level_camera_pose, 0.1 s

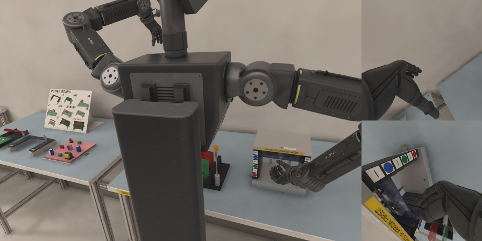R 331 568 785, -20 -10 97, 2 99 10, 14, tips 12 26 105, 18 53 105, 4 53 106, -10 53 102, -23 56 92. L -122 121 1229, 0 100 0, -36 0 -93, 81, tips 13 10 103, 18 -89 104, 3 -89 105, -11 -90 102, -24 -88 86. Base. Camera 1559, -4 40 91, 100 9 0
R583642446480490597502599510014t500500500i500500500m500500500r500500500l500500500 L469530557500600500464500407081t500500500i500500500m500500500r500500500l500500500 B500500500

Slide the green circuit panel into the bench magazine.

R574644443473492596488599505014 L470530557
